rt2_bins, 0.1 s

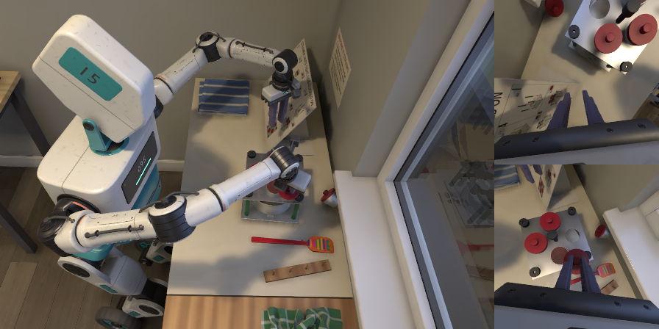R 557 128 212, 10 39 -91, 97 -26 0, 18. L 458 419 193, 0 0 -100, -64 -77 0, 30. Base. Camera 558 -571 1172, -12 61 -78, 97 25 5

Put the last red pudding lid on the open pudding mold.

0 120 132 126 128 128 128 255 128 128 128 128 128 128 195 128 128 128
